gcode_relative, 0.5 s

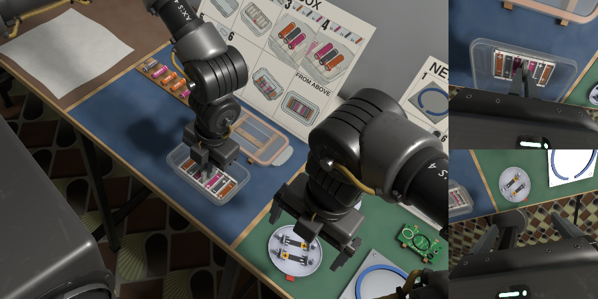R 429 -234 181, 0 0 -100, 15 -99 0, 110. L 461 34 34, 0 0 -100, 15 -99 0, 7. Camera 90 -334 825, 44 39 -81, 74 -66 9

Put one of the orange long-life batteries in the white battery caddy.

T2 G91 G1 X-0.5 Y0.1 Z-0.1 A0.0 B0.0 C0.0 S60.0
